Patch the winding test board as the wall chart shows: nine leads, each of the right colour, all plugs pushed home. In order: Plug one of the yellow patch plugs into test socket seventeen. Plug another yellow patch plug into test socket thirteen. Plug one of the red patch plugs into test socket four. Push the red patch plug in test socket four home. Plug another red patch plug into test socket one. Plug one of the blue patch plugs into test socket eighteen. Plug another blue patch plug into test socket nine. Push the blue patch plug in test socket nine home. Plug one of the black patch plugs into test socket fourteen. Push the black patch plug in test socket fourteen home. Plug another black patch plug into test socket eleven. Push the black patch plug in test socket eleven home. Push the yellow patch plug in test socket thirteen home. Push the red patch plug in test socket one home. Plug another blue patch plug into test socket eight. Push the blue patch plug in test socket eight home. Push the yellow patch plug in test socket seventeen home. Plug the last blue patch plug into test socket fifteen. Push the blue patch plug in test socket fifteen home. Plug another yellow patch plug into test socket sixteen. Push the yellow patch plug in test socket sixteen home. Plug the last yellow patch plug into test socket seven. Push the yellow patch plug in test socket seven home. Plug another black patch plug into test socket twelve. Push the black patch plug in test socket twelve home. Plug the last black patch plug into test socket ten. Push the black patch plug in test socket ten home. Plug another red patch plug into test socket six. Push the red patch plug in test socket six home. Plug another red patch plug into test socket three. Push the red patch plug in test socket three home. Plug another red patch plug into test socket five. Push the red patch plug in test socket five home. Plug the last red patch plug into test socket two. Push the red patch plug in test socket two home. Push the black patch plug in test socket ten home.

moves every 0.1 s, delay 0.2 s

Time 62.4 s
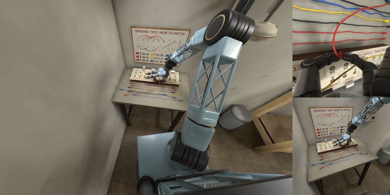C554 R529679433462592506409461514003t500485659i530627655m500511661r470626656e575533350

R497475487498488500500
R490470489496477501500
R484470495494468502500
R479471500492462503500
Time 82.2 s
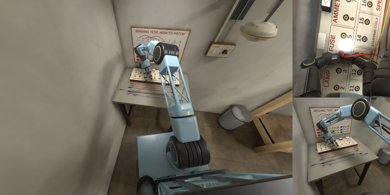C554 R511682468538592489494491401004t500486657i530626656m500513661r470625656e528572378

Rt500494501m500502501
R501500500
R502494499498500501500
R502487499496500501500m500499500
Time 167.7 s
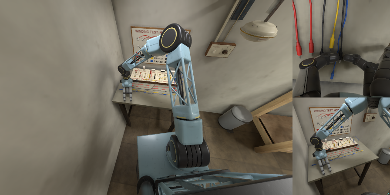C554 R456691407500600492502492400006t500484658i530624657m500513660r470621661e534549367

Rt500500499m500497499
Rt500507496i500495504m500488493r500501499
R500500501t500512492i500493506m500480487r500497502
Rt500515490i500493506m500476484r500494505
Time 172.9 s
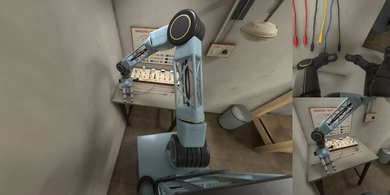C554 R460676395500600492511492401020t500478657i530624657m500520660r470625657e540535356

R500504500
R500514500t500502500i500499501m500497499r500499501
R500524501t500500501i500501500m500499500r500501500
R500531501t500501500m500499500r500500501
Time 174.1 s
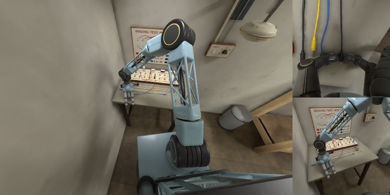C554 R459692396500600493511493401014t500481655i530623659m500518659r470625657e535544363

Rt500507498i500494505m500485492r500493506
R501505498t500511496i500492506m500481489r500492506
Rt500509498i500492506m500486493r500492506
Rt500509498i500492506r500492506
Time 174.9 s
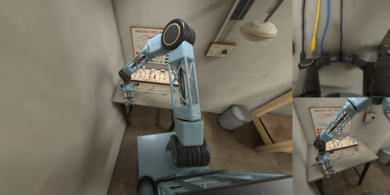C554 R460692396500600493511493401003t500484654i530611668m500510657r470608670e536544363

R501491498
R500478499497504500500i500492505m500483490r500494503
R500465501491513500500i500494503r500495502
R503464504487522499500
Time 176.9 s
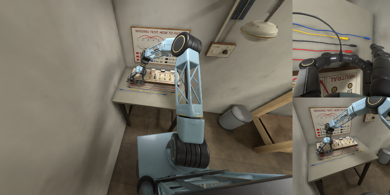C554 R475682431464584459407467514003t500485656i530595676m500510658r470595676e550562375

hold
hold
hold
Ri500508496r500507497
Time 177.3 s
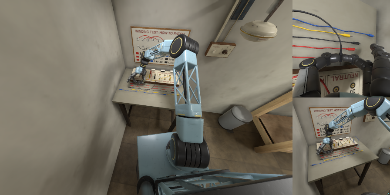C554 R476684431464584460407467514003t500485656i530595676m500510658r470595676e550562375

Ri500514492r500514493
Ri500514492r500514492
Ri500513492r500513492
Ri500513491r500513491
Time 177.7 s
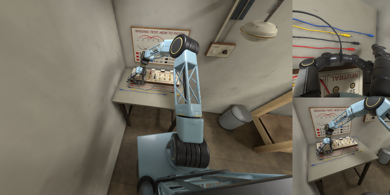C554 R476684431465584460407467514003t500485656i530606670m500510658r470606670e550562375

Ri500513490r500513491
Ri500512490r500511492
Rr500508493
hold
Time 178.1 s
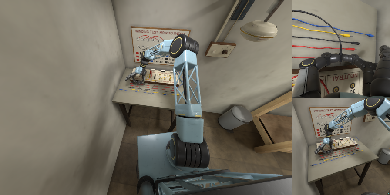C554 R476684431465584460407467514003t500485656i530621659m500510658r470622659e550562375

hold
R501499507
R503498513
R505496513502501501500
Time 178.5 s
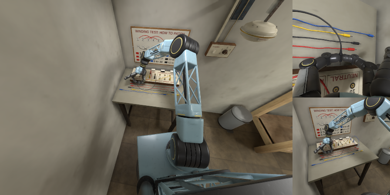C554 R476683433465585460407467514003t500485656i530625656m500510658r470622660e550563376

R505493510505502503500
R505491510508503503500
R505493509510504502500
R504494507512505501500
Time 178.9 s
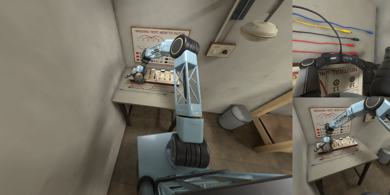C554 R477682437462585464408464514004t500484657i530625656m500511659r470622660e553561375

R503495504514505500500
R502496504515506499500
R502497503514506499500
R501497502513505499500
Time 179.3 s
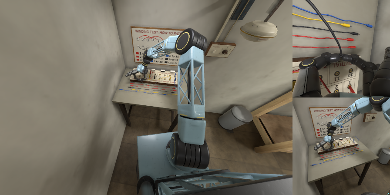C554 R478680440459590486409461514004t500484657i530625656m500511659r470622660e556550368

R501497501511505499500
R500498501507503499500
hold
hold
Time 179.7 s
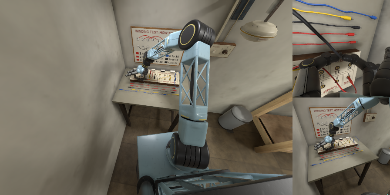C554 R479679440460592501409460514004t500484657i530625656m500511659r470622660e555543363

hold
R501492494501500499500
R502484489501499499500
R500470487500492500500
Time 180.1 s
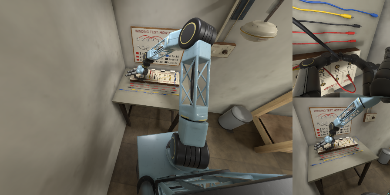C554 R479679440460592503409460513004t500484657i530625656m500511659r470622660e555541361

R498464489497484501500
R494463496494475502500
R491466503492469502500
R492474511492467500500
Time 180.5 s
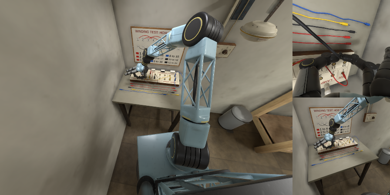C554 R478666436460592495408460499004t500484657i530625656m500511659r470622660e558538359

R494484517493468497500
R494491521494469495500
R495498525496474491500
R498503527499480486500
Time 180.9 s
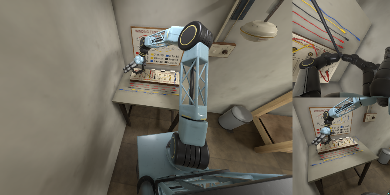C554 R476655440470590469418460460004t500484657i530625656m500511659r470622660e551554371

R499505528500483484500
R500513528502488482500
R502525527506494479500
R502527520508498481500
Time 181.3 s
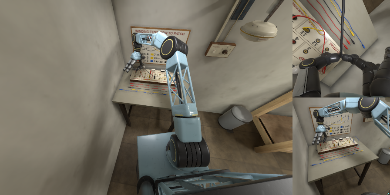C554 R476656452498593463427473438004t500484657i530626656m500511659r470622660e529572378

R501523512507499486500
R501515506504500492500
hold
hold
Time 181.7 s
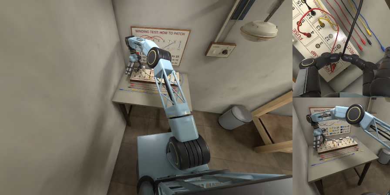C554 R477667460521593471425496434004t500484657i530626656m500511659r470622660e517581379

hold
hold
hold
hold
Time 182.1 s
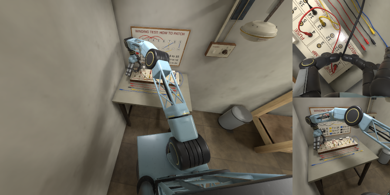C554 R477668460522593471425497434004t500484657i530626656m500511659r470622660e516581379

R500500500
R501501499
R505504494
R509508489
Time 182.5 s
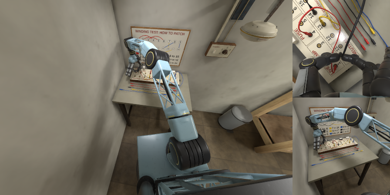C554 R477668460522593471425497434004t500484657i530626656m500511659r470622660e517581379

R509514490499500500500
R506518493
R503518497
R502513499
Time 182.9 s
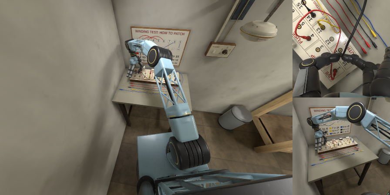C554 R480672456522593471425497434004t500484657i530626656m500511659r470622660e520578379

R501509500
R500507500
R500503500
hold
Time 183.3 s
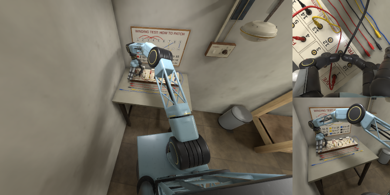C554 R481678455522593470425497434004t500484657i530626656m500511659r470622660e521579380

hold
hold
hold
R500505500
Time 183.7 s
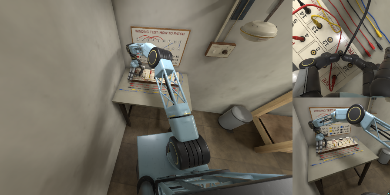C554 R481678456522593471425497434004t500484657i530626656m500511659r470622660e521579380

R500508500
hold
hold
hold
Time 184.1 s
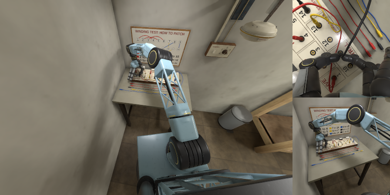C554 R481680456522593471425497434004t500484657i530626656m500511659r470622660e520580380

R501501500t500497501i500499501m500506501
R501500500t500494502m500510501
R500499500m500511501
Rm500506501
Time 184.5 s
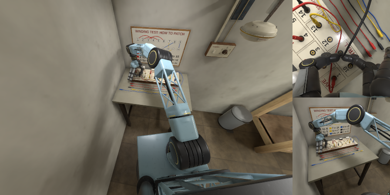C554 R481680456522593471425497434005t500484656i530625656m500512659r470622660e521580380

Rt500499500m500501500
R501499500500500501500m500498500
R501496499498500503500
R502492499496500505500
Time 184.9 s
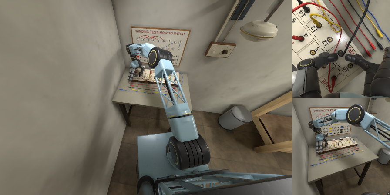C554 R481679455522593471425496434018t500479658i530625657m500520660r470622660e521580380

R502490499495500506500
R501491498495500506500
R501495499497500504500
hold
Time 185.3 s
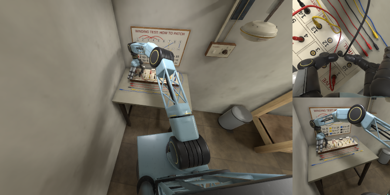C554 R481675455514593465426486434016t500479658i530625657m500519660r470622660e525580381

R500500499
hold
hold
Rt500501500m500499500r500503497
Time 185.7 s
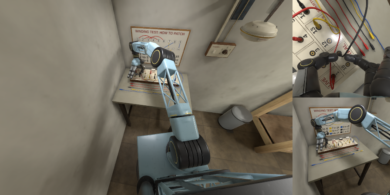C554 R481675455513592464426484434016t500479658i530625657m500519660r470622660e525580381

Rt500505500m500495500
hold
Rm500495500
Rt500504500m500495500
Rm500495500
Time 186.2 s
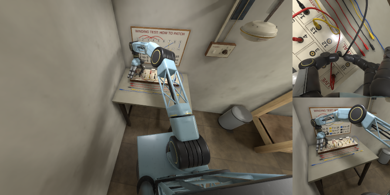C554 R481675455513592464426484434008t500483658i530625657m500514660r470621661e525580381

Rt500501500m500495500
Rt500502498i500499501m500495497
Rt500509495i500494505m500486492r500500499
Rt500514491i500493506m500479486r500497503
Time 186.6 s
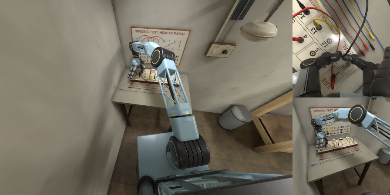C554 R481675455513592464426485434004t500484658i530624657m500511660r470621661e525580381

Rt500515491i500492506m500478485r500494505
Ri500492506r500494505
Rt500516490i500492506m500478485r500493505
R499503499i500492505
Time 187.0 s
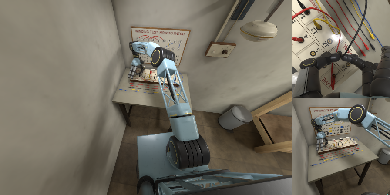C554 R482675455513592464426485434002t500484658i530616664m500509660r470614666e525580381

R499506499i500492505r500496503
R499508499i500492505r500496503
R499510499i500492505
R499512499t500516491i500492505r500499500
